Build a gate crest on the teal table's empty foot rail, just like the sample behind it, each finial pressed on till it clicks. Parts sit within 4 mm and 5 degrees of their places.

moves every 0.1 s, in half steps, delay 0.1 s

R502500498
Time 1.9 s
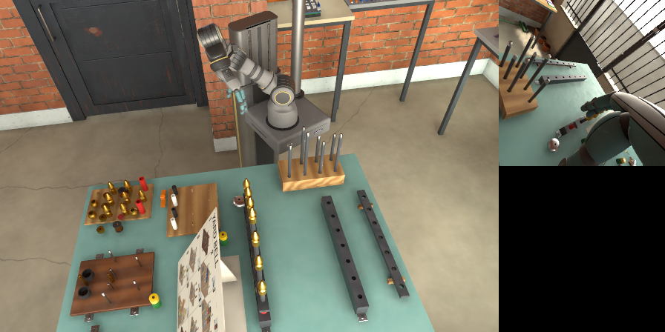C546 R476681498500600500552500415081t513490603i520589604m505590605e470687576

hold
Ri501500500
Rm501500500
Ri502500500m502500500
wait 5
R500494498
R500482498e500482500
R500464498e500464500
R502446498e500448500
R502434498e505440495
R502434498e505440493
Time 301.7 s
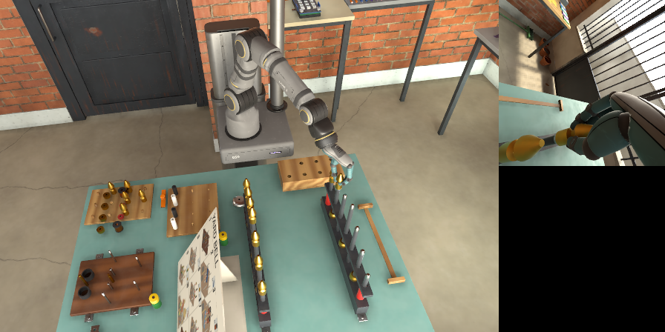C546 R551709435494597476574488433007t512528604i520549605m505548604e490646524

R498534500t501503499m500499500
R498538500t502505499i499496499m500498500
Rt501506499i499497500m500497500
hold
R496528497i499497499
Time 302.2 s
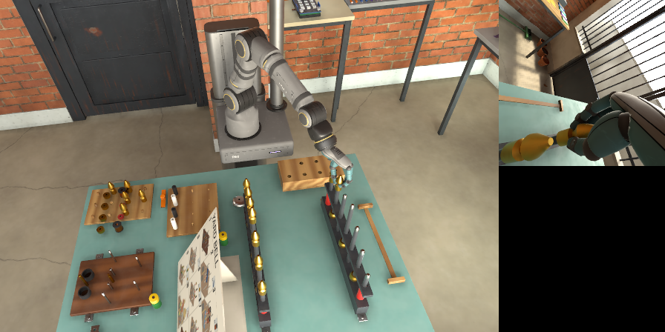C546 R551710435495596474573485434007t511529604i520549605m505549604e490646524

R496520497
R496504497
R498490500
R498482500
R500476500
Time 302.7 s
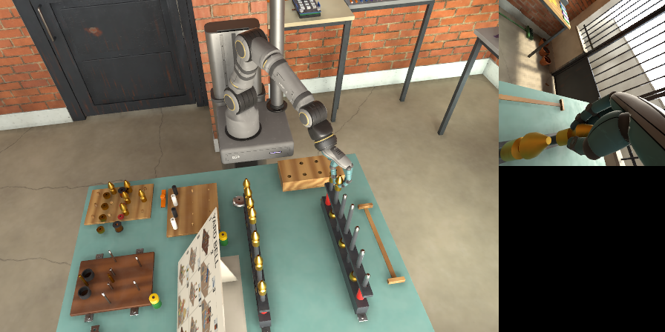C546 R551709435494597476573488433007t512529604i520549605m505548605e490646524

Rt501507498
Rt501506498m500498499
Rt501504498i500498499m500499499
Rt500503499
Rt500502500i500499500
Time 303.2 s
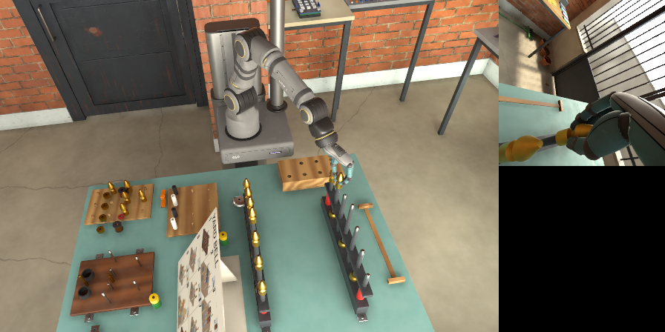C546 R551707435494597476574488433007t512529604i520549605m505548605e490646525

Rt500506498i499497499m500498499
R498502500t501511497i499494499m500496499
R498508500t501509497i499495498m500497499
R498514500t500506498m500498499
R498514500t500504499i499497499
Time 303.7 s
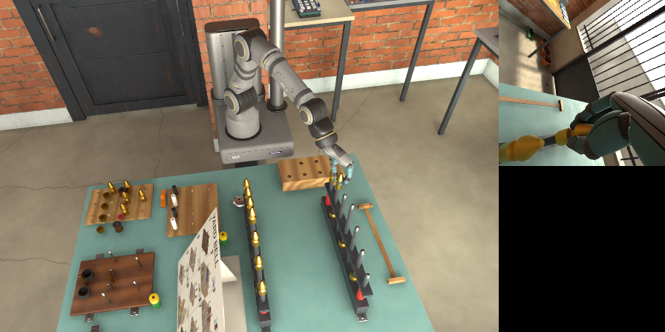C546 R551708435494597476574488433006t512530604i520549605m505548604e490646525

R498510500t500503499i499498500m500499500
R498504500i499497499
Rt500503499i500497499
Rt500502499i500498499m500501500
hold
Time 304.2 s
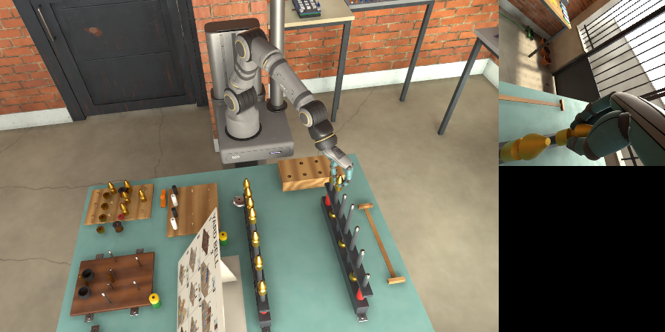C546 R551709435494597476574488433007t512529604i520549605m505548605e490646524

Rt500501500i500499500
Rm500499500
Rt500499500i500501500m500499500
Rt500499500m500501500
Rt500498500i500502500m500502500
Rt500497500i500503500m500503500
Rt500494500i500506500m500507500
Rt501490500i500510500m500512500
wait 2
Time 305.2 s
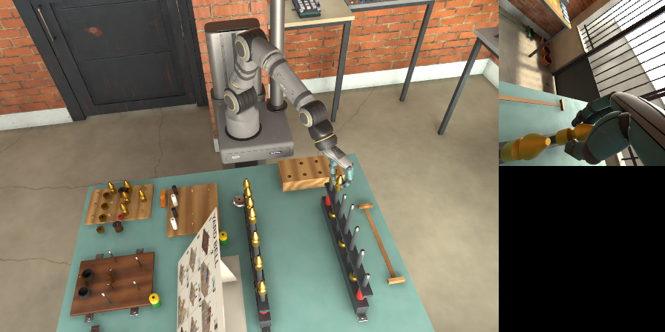C546 R551709435494597476574488433026t512520604i521558605m505558605e490646524

hold
hold
R498498500
R498484500
R498464500
R496432499
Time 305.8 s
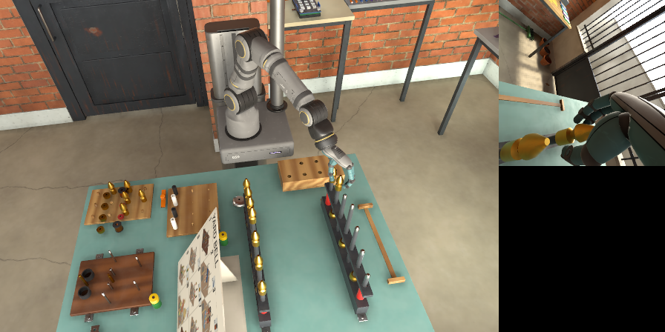C546 R551707435494597476574488433032t513517604i521561605m505562605e490646525

R490410499
R475414503500504498500
R454434508500506498500
R427466514500512498500
R402486519500514498500
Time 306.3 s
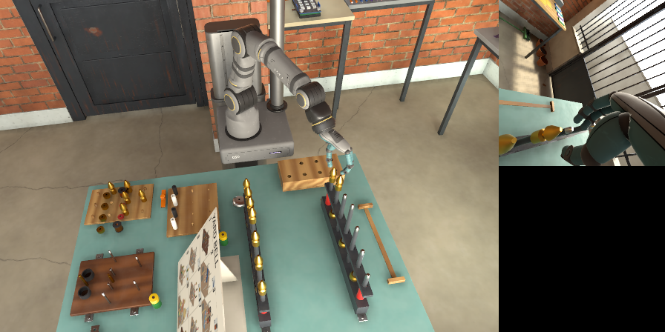C546 R545693436494597476571487431032t513517604i521562605m505562605e485644530

R380500522502518498500
R367504524502520498500
R359506527502522498500
R357506527502522498500
R357506529502522498500
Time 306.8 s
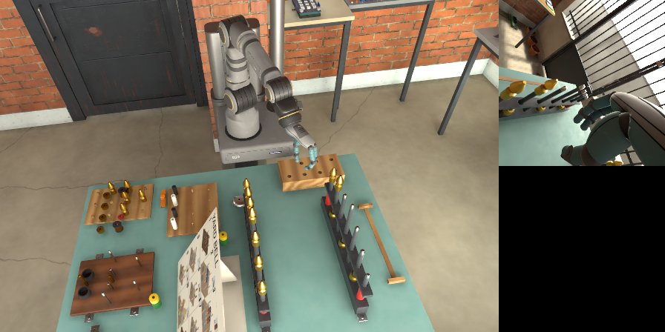C546 R518693442493597477561486422032t513517604i521562605m505562605e474642543

R359506527502522500500e453508560
R359510527504522501500
R361512527504522499500
R361520525502522498500
R361526525502522498500
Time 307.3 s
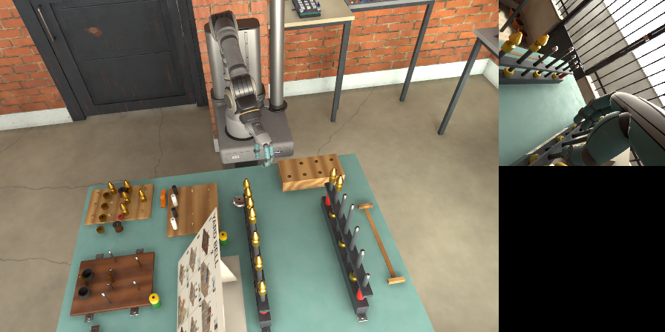C546 R489695448491598480548487413032t513517604i521562605m505562605e465645555

R363534525502522500500
R363540525502522500500
R365544526502522500500
R367546526502520498500
R367546524502520498500
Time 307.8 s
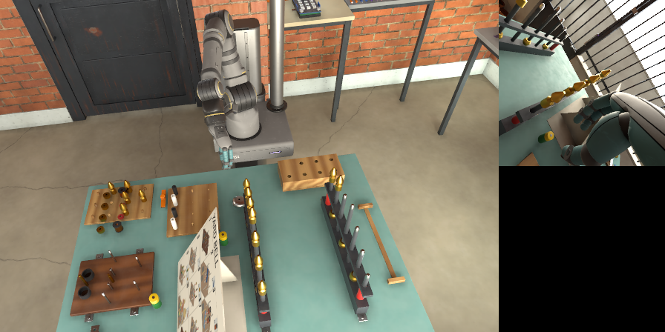C546 R461704454489598483533487407032t513517604i521562605m505562605e462647562

R365546524502520498500
R365546524502522498500
R367546526502522498500
R367546526502522500500
R367546524502522500500
